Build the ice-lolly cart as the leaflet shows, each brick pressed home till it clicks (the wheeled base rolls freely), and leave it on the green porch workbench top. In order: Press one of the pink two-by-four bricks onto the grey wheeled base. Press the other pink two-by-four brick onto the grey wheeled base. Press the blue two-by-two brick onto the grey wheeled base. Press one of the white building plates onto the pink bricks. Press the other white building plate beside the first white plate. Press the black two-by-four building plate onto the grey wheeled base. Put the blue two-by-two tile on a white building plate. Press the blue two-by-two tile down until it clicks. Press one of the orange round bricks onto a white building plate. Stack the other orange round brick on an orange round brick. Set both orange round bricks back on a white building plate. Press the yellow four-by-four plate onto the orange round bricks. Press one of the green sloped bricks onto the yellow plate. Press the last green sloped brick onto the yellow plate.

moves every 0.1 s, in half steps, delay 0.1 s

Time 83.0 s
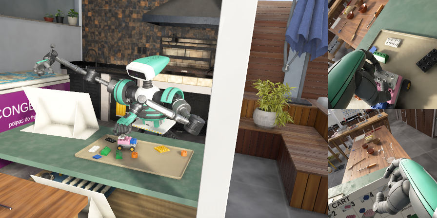C515 R322556632557557441428500430022t516521606i517573607m506544574r490540566l478539559e362569732 L453625567500600500572500569016t517475607i517434608m506455562r490457556l478458551e550607588

L500502500
L500506500
L500512500
L500514500
L500516500
L500518500
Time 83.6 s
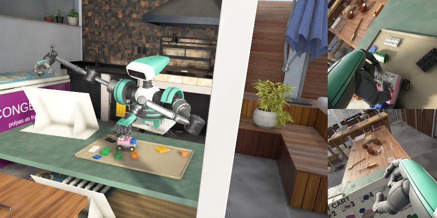C515 R322556632557557441428500430022t516521606i517573607m506544574r490540566l478539559e363569732 L453626567499600500572501569016t517475607i517433608m506455562r490457556l478458551e551608588

L500524500
L500528500
L501534498
L501538498
L503540500
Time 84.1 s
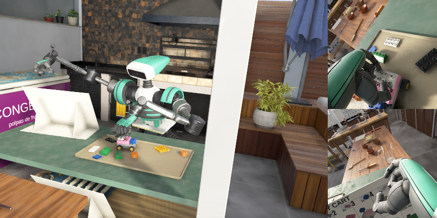C515 R322556632557557441428500430022t516521606i517573607m506544574r490540566l478539559e362569732 L452627567498600499572502569016t517475605i517432606m506455562r490457556l478458551e551608589

L503542500
L504544498
hold
hold
hold
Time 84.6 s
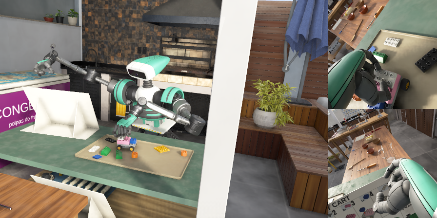C515 R322556633557557441428500430022t516521606i517573607m506544574r490540566l478539559e362570732 L452627567498600499572502569016t517474604i517431606m506455562r490457556l478458551e551608589

L501500496
L502496497t501495500i501509499m500500501r500500501
Lt500498499i500503499m500500501r500500501
Lt500500498i500498499m500500499r500500499
Li500497499m500500499r500500499
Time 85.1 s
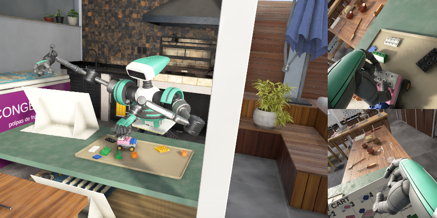C515 R322556631557557441428500430022t516521606i517573607m506544574r490540566l478539559e362570732 L453626566500600500572500569016t517475606i517433607m506455563r490457556l478458551e550608588

Lt500502499i500497500
Lt500503500m500500501r500500501l500500501
Lt499503501i499498501m500501506r500501502l501502503
Lt499503501i499498501m500500507r500502506l501503504
L499498502m500499507r500501504l500501504
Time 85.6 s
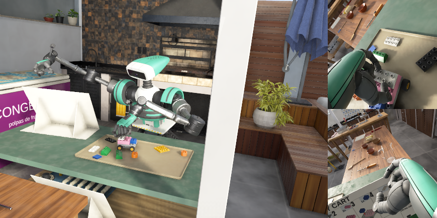C515 R322556632557557441428500430022t516521606i517573607m506544574r490540566l478539559e362569732 L453627567500600500572500569020t517478605i517429607m506456565r490458557l478459553e551608588

L498492499m500500506l500500502
L498486496i500499500r500500502l501500502
L501488496m500501503l501500502
L501494498r500500502
Lm500500501r500500502l500500502
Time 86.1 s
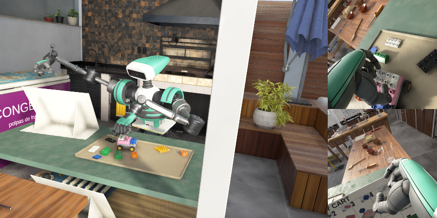C515 R322556632557557441428500430022t516521606i517573607m506544574r490540566l478539559e362569732 L452624566500600500572500569022t516479606i517427607m506456573r490459562l479460557e550607588

Lt501498501i500502501m500500501r500501504l500501502
Lt502492501i501508501
Lt501488500i501512500
Li501508500
Li501505500
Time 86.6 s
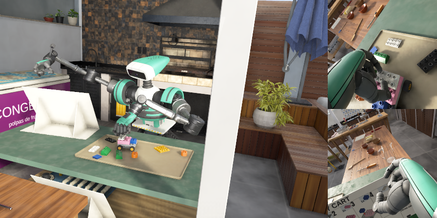C515 R322556632557557441428500430022t516521606i517573607m506544574r490540566l478539559e363569732 L452624566500600500572500569007t517469606i518437608m506456574r490460566l478461559e550607588

Lt500504500i501502499
Lt501497497i502511495m500500498r500499498l501499498
Lt500502500i500501500m500500501r500499500l501500500
Lt500498500m500500501
Lt500498500i500500501m500500501l500500501
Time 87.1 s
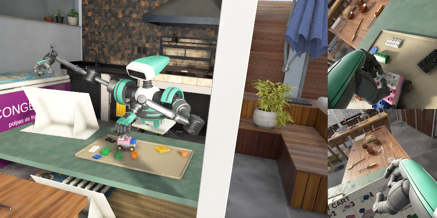C515 R322556632557557441428500430022t516521606i517573607m506544574r490540566l478539559e362569732 L452624566500600500572500569004t517468606i519441607m506457574r490459566l479461559e550607588

Lt500498501i499498501l500500501
hold
Lr500501500
Li500499500
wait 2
L500502500
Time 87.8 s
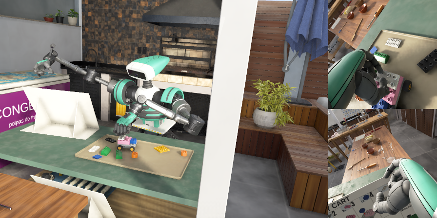C515 R322556632557557441428500430022t516521606i517573607m506544574r490540566l478539559e362569732 L453624566500600500572500569003t518466607i518439608m506457574r490460566l479461560e550607588

L502508501
L502512501
L502514501
L500518500t500501500
L500524500
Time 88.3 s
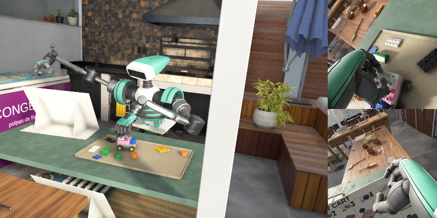C515 R322556632557557441428500430022t516521606i517573607m506544574r490540566l478539559e362569732 L453626566499600499572501569003t518466606i518440607m506457574r490460566l479461560e551608588

L500528500
L502532501
L502534501t500497500i500502500m500500499r500499499l500500499
L503536500t501493499i501505499m500500497r500500497l500500497
L501536498t501489497i501509497l501500497
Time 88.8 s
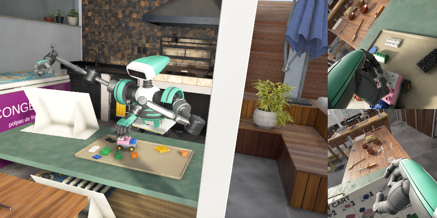C515 R322556632557557441428500430022t516521606i517573607m506544574r490540566l478539559e362569732 L452626566498600499572502569000t517463602i519441604m506456573r490460565l479461559e551608589

L500536500t502490498i502510498m500500497r500500497
L500534503t501496500i501506500m500500497r500500497l501499497
L503536502t501499502i500503503m500500497r500500497
Lt500501503i499501504m500500497r500500497
Lt500503504i499499505m500500497r500500497l500500498
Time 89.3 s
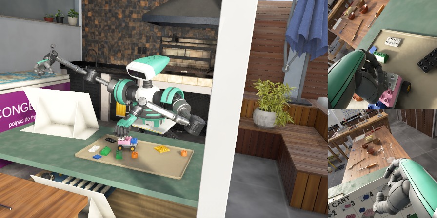C515 R322556632557557441428500430022t516521606i517573607m506544574r490540566l478539559e362570732 L453627566498600499572502569000t518458600i520446601m506456568r490460560l479460555e551609589

L500536503t500505504i499498505m500500497l500500498
Lt500506505i499497505m500500497r500499498
Li498496505m500499498l500499499
Lt500507506i498495506m500499501r499498501l500499501
L502540501m500500503r499499502l500500502
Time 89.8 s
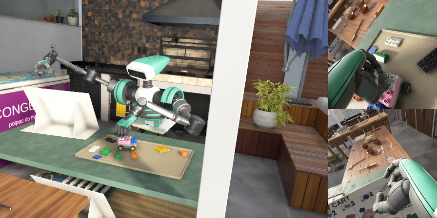C515 R322556632557557441428500430022t516521606i517573607m506544574r490540566l478539559e362570732 L452627566498600499572502569000t518458600i520446601m506456565r490459558l479459553e551609589

L502542501m500501504r500500503l500501503
L502544501t500508506i498494506m500501504r500501503l500501503
L502546501m500500503r500501503
Lm500500503l501500502
Lr500500502
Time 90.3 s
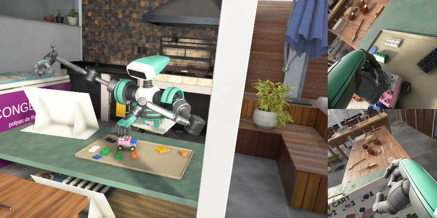C515 R322556633557557441428500430022t516521606i517573607m506544574r490540566l478539559e362569732 L452627566498600499572503569000t518459600i520446601m507457570r490460563l478460557e551609589

L503548502
Lm500500501l500500501
hold
L502548501505500494500
hold
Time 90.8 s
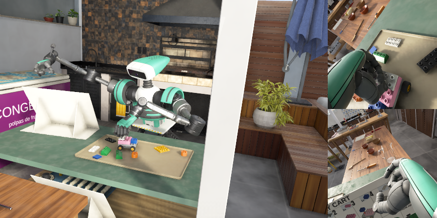C515 R322556633557557441428500430022t516521606i517573607m506544574r490540566l478539559e362570732 L452627566498600499572503569000t518459600i520446601m507457572r490459564l479460558e551609589

Lm500500501r500500501
hold
L499502494502500497500
L501498498504500495500
L502500501
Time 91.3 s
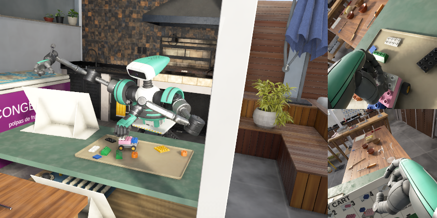C515 R322556632557557441428500430022t516521606i517573607m506544574r490540566l478539559e362570732 L452626565499600500572500569000t518463604i518441606m507457573r490459565l479460558e550609588

hold
Lt500504503m500500502r500500501l500500501
L500504503
Lt500505503
hold
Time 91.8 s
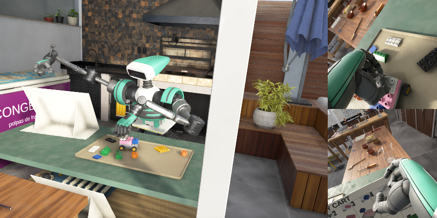C515 R322556632557557441428500430022t516521606i517573607m506544574r490540566l478539559e363569732 L453626566500600500572500569001t517465605i518440608m507457574r490459566l478460559e550608588

Lt500505503
R500498500 L500500500
hold
R500500500 Lt501504503
hold
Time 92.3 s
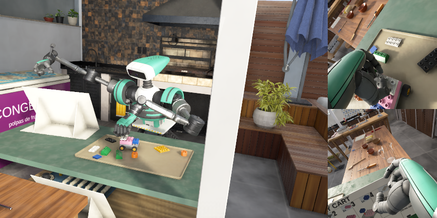C515 R322556632557557441428500430022t516521606i517573607m506544574r490540566l478539559e363569732 L453625566500600500572500569004t517468607i518440608m507457574r490459566l478460559e550608588

hold
Lt501502502
hold
Li500499500
L502496501t500502501
L502488501t500504501i499497500
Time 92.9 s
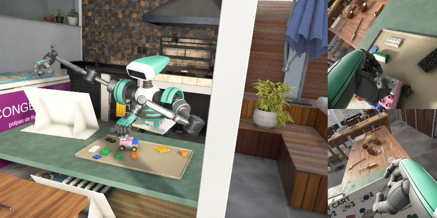C515 R322556632557557441428500430022t516521606i517573607m506544574r490540566l478539559e363569732 L453625566500600500572500569004t518468607i518439608m507457574r490459566l478460559e550608588

L506486502t500510501i499492500
L512490504t499511500i499488500
L515494506498502499500t499508500i499491500
L515496506t499503498
L509498504500502500500
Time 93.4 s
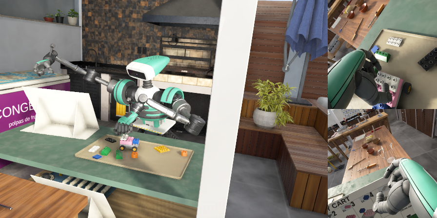C515 R322556632557557441428500430022t516521606i517573607m506544574r490540566l478539559e363569732 L455623567500600500573500569022t517479608i517428608m507457575r490459566l478460559e552607589

hold
hold
hold
hold
L501508498
L501516498
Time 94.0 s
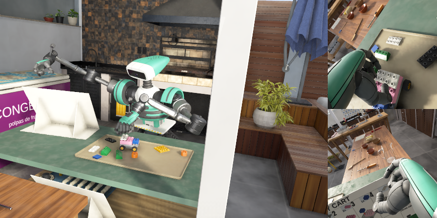C515 R322556632557557441428500430022t516521606i517573607m506544574r490540566l478539559e363569732 L456623567500600500573500568022t517479606i517427608m507457575r490459566l478460559e553607589

L501518498
L500516500
L500508500499500502500
hold
hold
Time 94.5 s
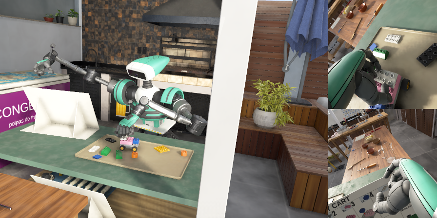C515 R322556632557557441428500430022t516521606i517573607m506544574r490540566l478539559e363569732 L456626567500600500573500568022t517479606i517427608m507457575r490459566l478460559e554608590

Lt500497500i500503500
Lt500495500i500505500
hold
Li500505500
Lt500498500i500505500
Lt500502499i500501499
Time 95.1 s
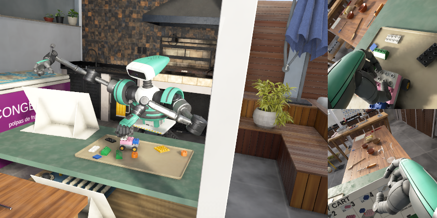C515 R322556632557557441428500430022t516521606i517573607m506544574r490540566l478539559e363569732 L456626567500600500573501568015t517475607i517432608m507457575r490459566l478460559e554608590

Lt500499499i501503498m500500498r500500499l501500499
Lt500498499m500500497r500500497l500500498
Lt500496499i500503499m500500497
Lt500495499i500504499m500500497r500500497l500500498
L500502500i500506499m500500497r500500497l501499498
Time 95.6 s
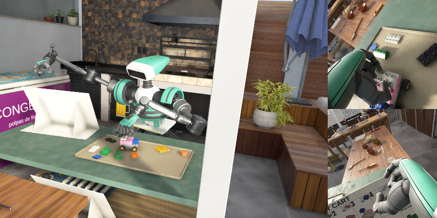C515 R322556632557557441428500430022t516521606i517573607m506544574r490540566l478539559e363569732 L456626567500600500573501568015t517475606i517433607m507457572r490460563l478460557e554608590

Lt500495498i501507498m500500497l501499498
Lt500494498m500500497r500500497l501499498
hold
Lm500500497r500499497l500500498
hold
L500500500m500500497r500499498l500500498
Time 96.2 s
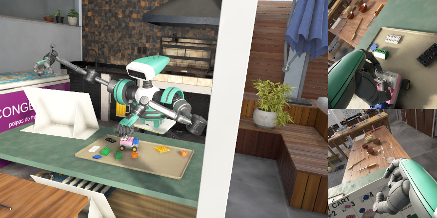C515 R322556632557557441428500430022t516521606i517573607m506544574r490540566l478539559e363569732 L456626567499600500573501568015t517475607i517433608m507457566r490459559l479459554e554608590

L500496500
L500496500500502500500m500499498r499499498l500499498
L500496497500506500500
L498500496500506500500
L500502497
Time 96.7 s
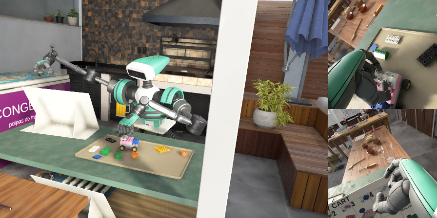C515 R322556632557557441428500430022t516521606i517573607m506544574r490540566l478539559e363569732 L456625566500600500574500567015t517475607i517433608m507456564r490458556l478458551e554608590

L498506499
L500508500
hold
L502506501
hold
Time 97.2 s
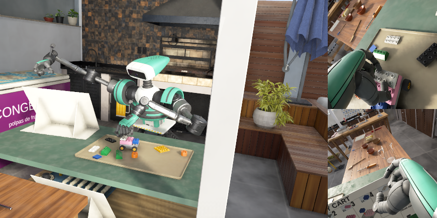C515 R322556632557557441428500430022t516521606i517573607m506544574r490540566l478539559e363569732 L455626566499600499575501566015t517475607i517433608m507456563r490458556l478458551e554608590

hold
L500508500
L500514500
L502518501
L503524500
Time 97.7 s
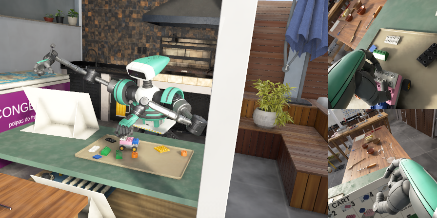C515 R322556632557557441428500430022t516521606i517573607m506544574r490540566l478539559e363569732 L455626566499600499575501566015t517474606i517432607m507456563r490458556l478458551e554608590

L503528500
L501532498
L500532500
L501532498
L503536500
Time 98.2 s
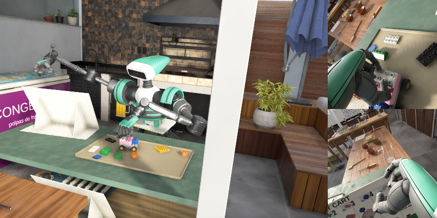C515 R322556632557557441428500430022t516521606i517573607m506544574r490540566l478539559e363569732 L455628566498600498575502566015t517474605i517432606m507456563r490458556l478458551e554609590

L503538500
L503540500
hold
L504540498
hold
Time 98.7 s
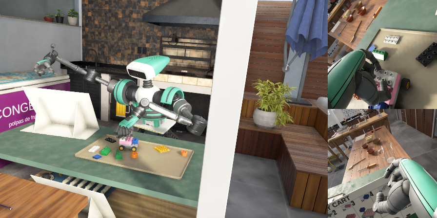C515 R322556633557557441428500430022t516521606i517573607m506544574r490540566l478539559e362569732 L455628566498600498575503566015t517474604i517431605m507456563r490458556l478458551e555609590

hold
hold
L501500496
L502498497t500497500i501507500m500499499r500499500
L500500500t500499499i500502499m500499500
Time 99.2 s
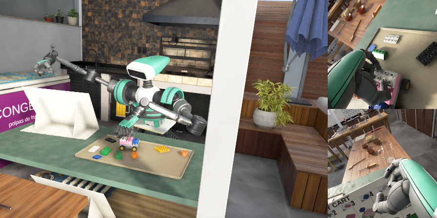C515 R322556632557557441428500430022t516521606i517573607m506544574r490540566l478539559e362570732 L455627566499600500575501566015t517475606i517433607m507456563r490458556l478458551e554609590

L503502502t500500498i500498498m500501500r500501500
Lt500501499i500497499m500501501r500501500
Lt500502500
Lt500503500m500500502r500500502l500501501
L498498499t500503500i500499501m500500506r500500504l500501504
L494482498t499502501i499498502m500501507r500501503l500501503
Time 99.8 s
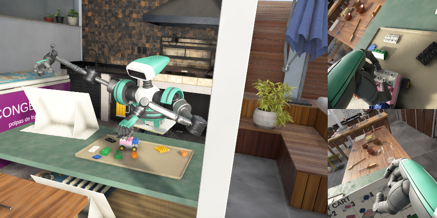C515 R322556632557557441428500430022t516521606i517573607m506544574r490540566l478539559e363569732 L455628566500600500575500566019t517477605i517430606m507456565r490458557l478459552e554609590

L486468495500502500500t499502501m500500506r500501506l501501505
L463472486500504500500t500501501m499500505
L440488477501504498500i500499500l500500503
L421502470501506498500r500500502l500500502
L413510467501506498500m500500501r500500502
